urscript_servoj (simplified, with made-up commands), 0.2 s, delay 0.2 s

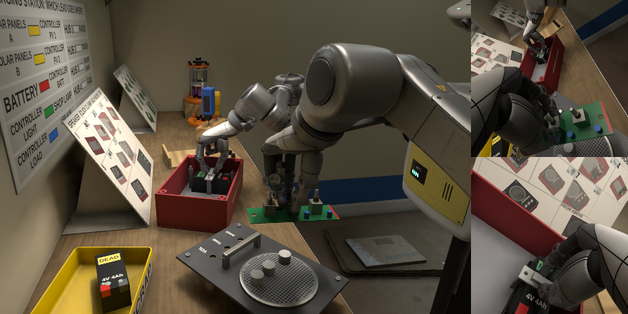R joints 66 67 -66 131 46 -88 92, 618 -236 891, 4 -2 -100, 97 -23 5, 9, tips 17 40 134, 26 64 135, 7 65 135, -11 46 60. L joints 60 73 -26 133 106 -75 5, 492 183 1013, 0 0 -100, -34 94 0, 9, tips 17 -38 133, 26 -65 135, 7 -61 134, -11 -46 60. Torso joints 579. Base. Camera 615 645 1271, -7 -93 -36, -100 6 2
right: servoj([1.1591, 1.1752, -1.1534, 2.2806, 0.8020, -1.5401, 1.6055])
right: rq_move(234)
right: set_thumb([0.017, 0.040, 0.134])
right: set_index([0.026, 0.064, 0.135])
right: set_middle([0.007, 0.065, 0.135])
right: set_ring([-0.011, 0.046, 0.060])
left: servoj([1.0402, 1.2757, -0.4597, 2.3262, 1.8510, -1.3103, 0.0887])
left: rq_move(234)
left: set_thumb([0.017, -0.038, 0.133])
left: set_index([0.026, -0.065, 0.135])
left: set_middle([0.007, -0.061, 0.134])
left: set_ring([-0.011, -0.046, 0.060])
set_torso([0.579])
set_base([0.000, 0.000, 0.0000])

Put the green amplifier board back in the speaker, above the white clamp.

right: servoj([1.1642, 1.1777, -1.1488, 2.2833, 0.8080, -1.5430, 1.6041])
right: rq_move(255)
right: set_thumb([0.018, 0.051, 0.131])
right: set_index([0.025, 0.057, 0.133])
right: set_middle([0.007, 0.058, 0.132])
left: servoj([1.0392, 1.2772, -0.4586, 2.3282, 1.8515, -1.3092, 0.0892])
left: rq_move(255)
left: set_thumb([0.013, -0.055, 0.127])
left: set_index([0.023, -0.049, 0.129])
set_base([0.000, 0.000, -0.0001])
